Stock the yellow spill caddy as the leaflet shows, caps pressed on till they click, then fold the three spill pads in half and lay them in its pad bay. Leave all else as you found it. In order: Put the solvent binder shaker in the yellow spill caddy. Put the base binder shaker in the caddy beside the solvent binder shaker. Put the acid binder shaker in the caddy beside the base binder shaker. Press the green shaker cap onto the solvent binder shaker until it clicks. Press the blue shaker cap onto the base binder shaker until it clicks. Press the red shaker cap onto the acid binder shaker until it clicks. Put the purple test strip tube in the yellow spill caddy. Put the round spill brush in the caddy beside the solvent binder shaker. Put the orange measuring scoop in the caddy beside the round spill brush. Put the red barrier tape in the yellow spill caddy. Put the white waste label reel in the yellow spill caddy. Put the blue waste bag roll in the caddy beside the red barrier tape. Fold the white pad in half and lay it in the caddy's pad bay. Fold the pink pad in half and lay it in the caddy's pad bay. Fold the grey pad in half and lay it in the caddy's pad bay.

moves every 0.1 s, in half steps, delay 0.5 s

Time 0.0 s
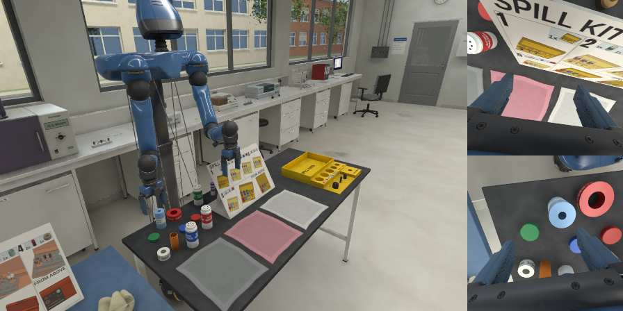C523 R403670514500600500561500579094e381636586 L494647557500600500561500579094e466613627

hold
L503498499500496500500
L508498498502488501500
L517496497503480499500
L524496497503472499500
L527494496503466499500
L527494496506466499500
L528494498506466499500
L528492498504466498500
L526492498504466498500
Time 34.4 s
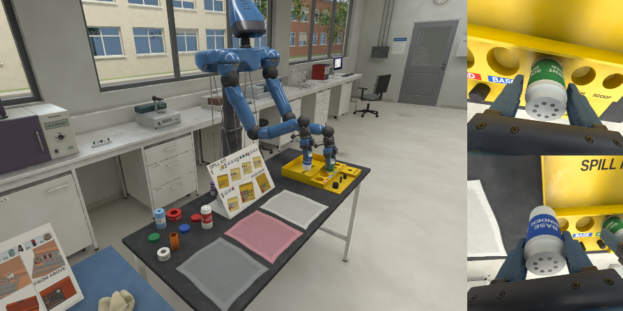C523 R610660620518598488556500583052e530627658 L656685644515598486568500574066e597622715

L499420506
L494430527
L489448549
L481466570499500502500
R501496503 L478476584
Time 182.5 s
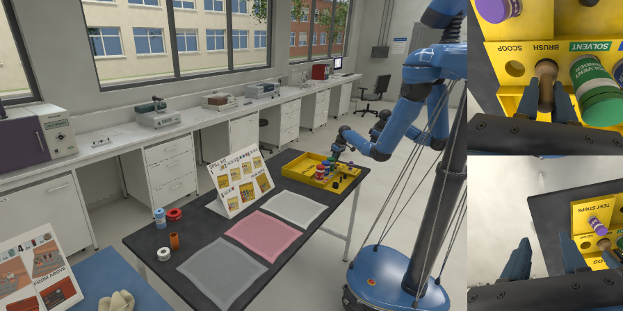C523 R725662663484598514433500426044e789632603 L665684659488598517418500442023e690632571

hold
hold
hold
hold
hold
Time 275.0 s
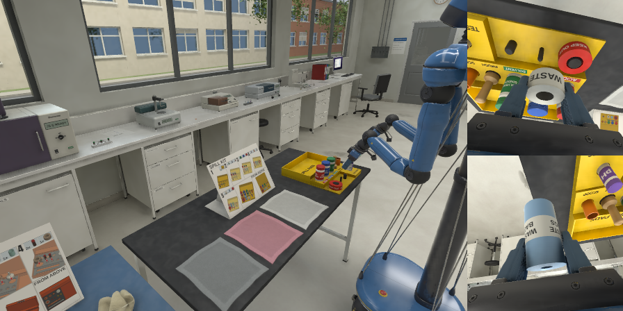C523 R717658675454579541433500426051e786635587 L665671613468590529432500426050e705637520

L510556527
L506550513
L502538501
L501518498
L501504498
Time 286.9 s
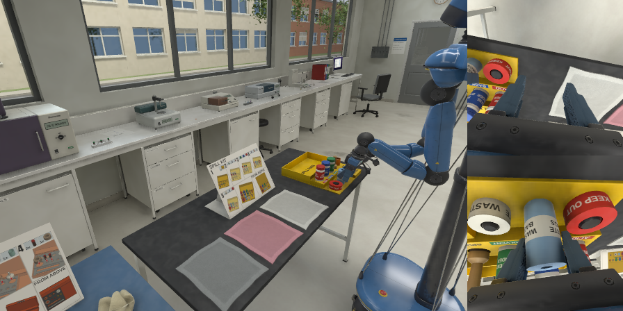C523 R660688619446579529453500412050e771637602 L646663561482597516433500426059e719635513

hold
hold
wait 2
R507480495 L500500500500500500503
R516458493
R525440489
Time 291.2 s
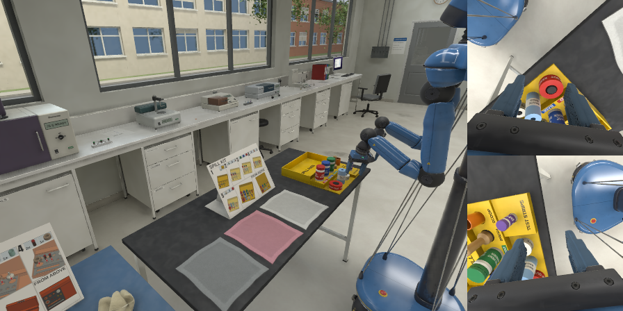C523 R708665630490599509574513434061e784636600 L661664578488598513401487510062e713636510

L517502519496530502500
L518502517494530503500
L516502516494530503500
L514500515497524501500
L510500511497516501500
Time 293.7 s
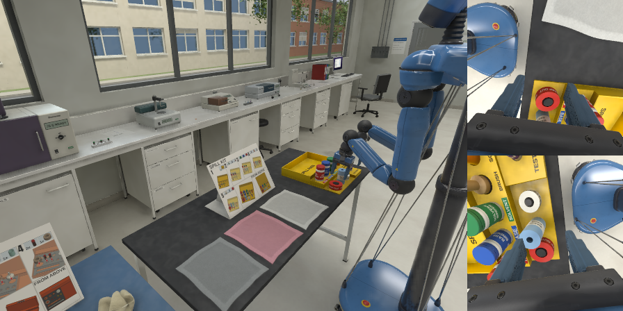C523 R672665612490599509573513434061e751636583 L635666571489599509427486566062e674636499

B524559499
B523557499
B522553499
B520548499
B517543500
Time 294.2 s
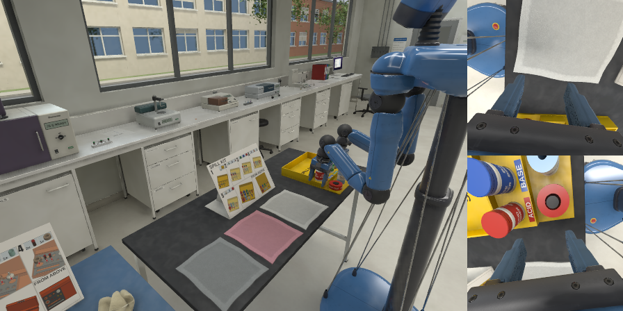C523 R638665596490599509573513433061e717636567 L601666555490599509427486567062e640636482

B514537499
B512529499
B509522500
B506515500
hold
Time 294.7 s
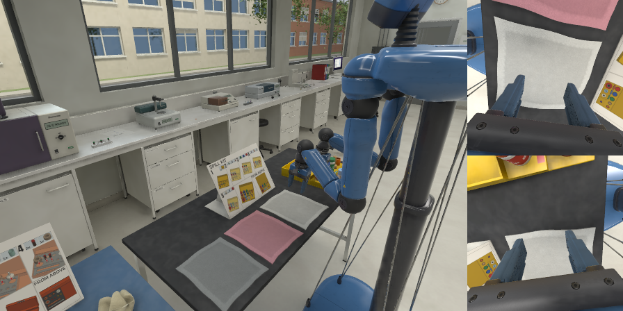C523 R609665582490599509573513433061e687636553 L572666541490599510427486567062e610636469

L503498502
hold
hold
hold
hold
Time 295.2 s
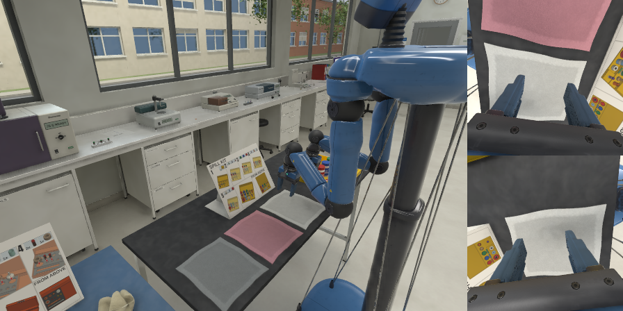C523 R596665576490599509573513433061e673636545 L559666535490599510427486567062e595636461

R493514496499500497500 L497514501499500497500 B500500500
R493530496497500496500 L500530504497500496500
R492546493496500495500 L504546509496500495500
R489558491494500494500 L506558510492500493500
R487562490492500493500 L503562511493500492500
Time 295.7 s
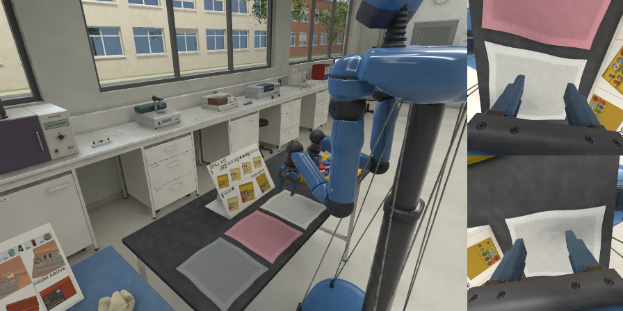C523 R598665577490599509573514433061e673636545 L560665536490599509427486567062e595636462

R485562489492500493500 L501562510493500492500
R485562489492500493500 L501564507493500492500
R489564491495500493500 L501564507495500493500
R493564496497500496500 L502562505
R497560498 L503560504
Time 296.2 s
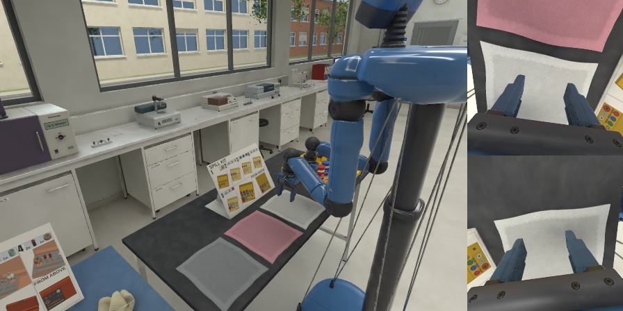C523 R595677575495600505573507432061e672636546 L561677538494600505427493568062e594636463

R501550498 L502550501
R501536498 L500534500
R500518500 L500516500
hold
hold
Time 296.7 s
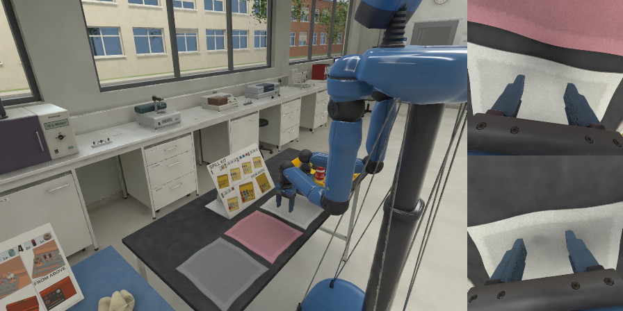C523 R592695573501600500573500432061e668637547 L561695540500600500426500568062e593637466

hold
L501500498
R500502500 L501502498
L500504500
L500504500
R500502500 L500504500
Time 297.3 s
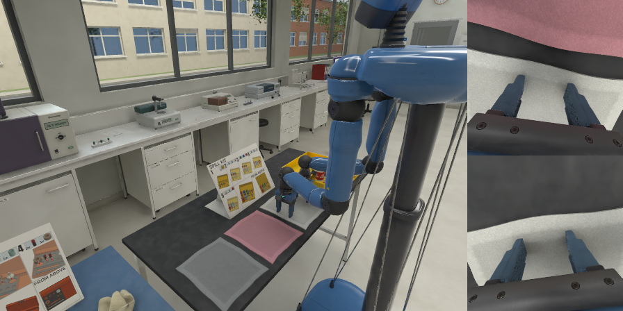C523 R592701573500600500573500432061e667637547 L561701540500600501427500568062e593637467

hold
L500504500
hold
R500502500
hold
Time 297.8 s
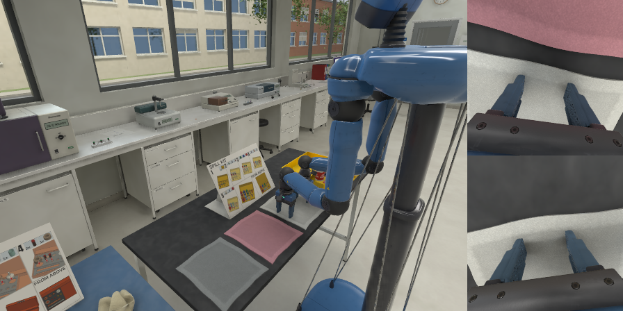C523 R592702573500600500573500432062e667637547 L561702540500600501427500568062e593637466

hold
hold
hold
R500504500
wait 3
R500504500498500499497 L500504500500500500497
hold
R500502500500500500500
R500504500 L500506500
R500504500500500500497
L500504500498500499497
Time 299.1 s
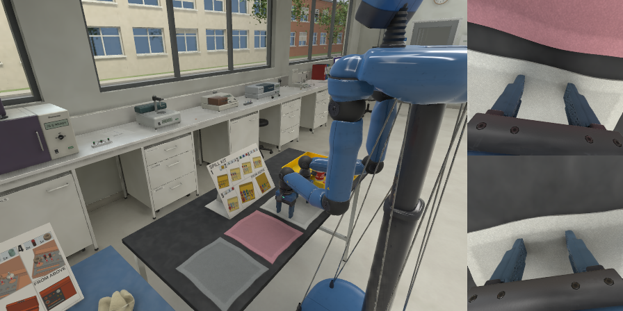C523 R592702573500600500573500432062e667637547 L561702540500600501427500568062e593637467

R500504500500500500497
L500504500500500500497
R500504500500500500497 L500506500
L500506500500500500497
R500504500500500500497
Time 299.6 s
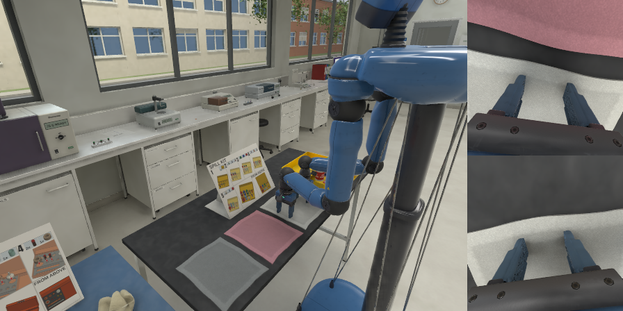C523 R592702573500600500573500432057e667637548 L561702540500600500427500568058e593637467

L500506500500500500497
R499504502500500500497
L500504500500500500497
R500504500500500500497 L500506500
L500506500500500500497
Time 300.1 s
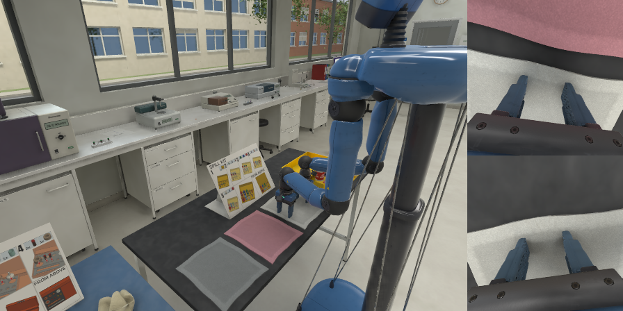C523 R592702572500600500573500432051e667637547 L561702540500600500427500568054e593637467

R499504502500500500497
L500506500500500500497
R499504502500500500497
L498506499501500498497
R500504500500500500497
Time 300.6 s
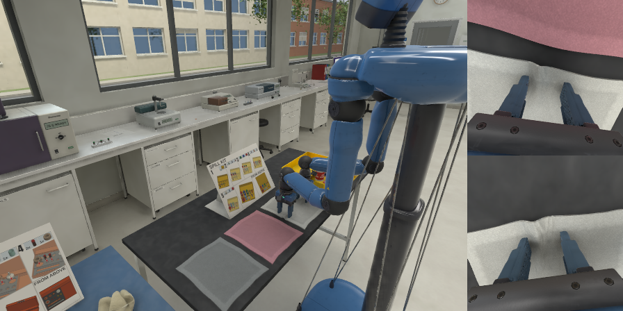C523 R592702572500600500573500432047e668637547 L561702540500600500427500568049e593637467

L500506500498500499497
R499504502498500499497
L500506500500500500497
R499504502500500500497
L501506498500500500497
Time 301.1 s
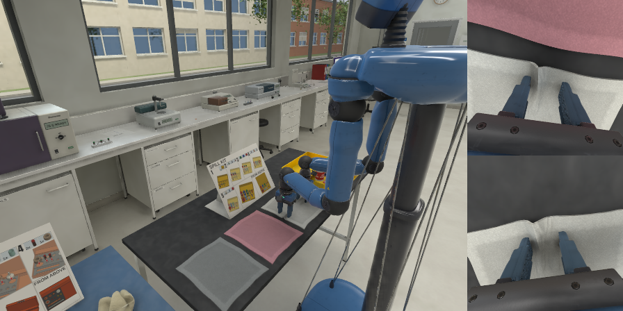C523 R592702572500600500574500432041e667637547 L561702540500600501427500568045e593637467

R500504500500500500497
L498508499500500500497
R500504500500500500497
L500506500498500499497
R500504500501500498497
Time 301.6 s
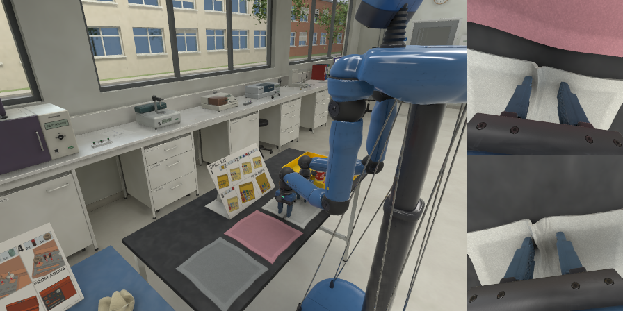C523 R592702572500600500574500432036e667637548 L561702540500600501427500568039e593637467

L498506499500500500497
R499506502500500500497
L501506498500500500497
R500504500500500500497 L501508498
L501508498498500499497
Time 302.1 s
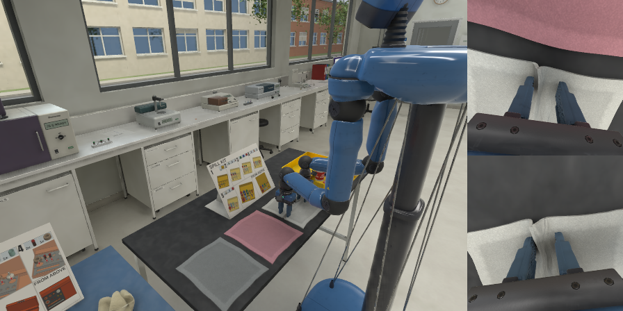C523 R592702572500600500574500432030e667637547 L561702540500600500427500568036e593637467

R500504500500500500497
L498506499500500500497
R499506502498500499497
L501508498500500500497
R500504500500500500497
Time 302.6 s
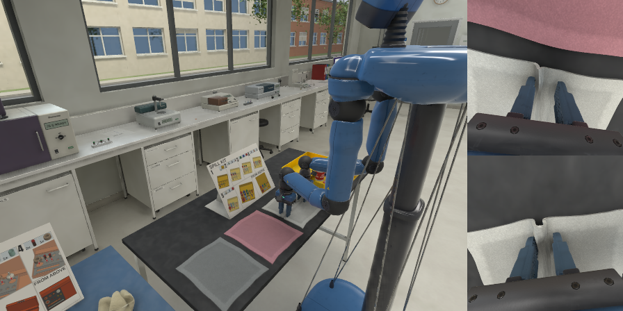C523 R592702572500600500574500432026e667637548 L561702540500600500427500568030e593637467

L499506497498500499497
R500506500500500500497
L498506499500500500497
R500506500500500500497
L501506498500500500497
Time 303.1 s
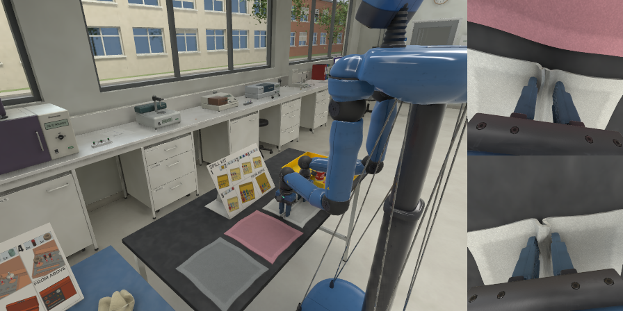C523 R592702572500600500574500432021e667637548 L561702540500600501427499568027e593637467

R500504500
L498506499498500499497
R500506500500500500497
L500506500500498500497
hold
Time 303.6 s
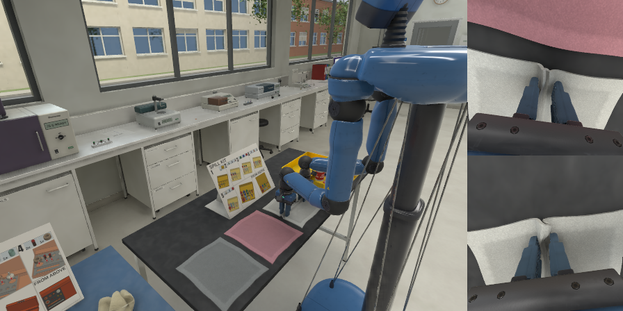C523 R592702572500600500574500432017e667637548 L561702540500600501427499568021e593637467

L501506498500500500497
hold
L499508497498500499497
hold
R500504500498500499497 L499506497
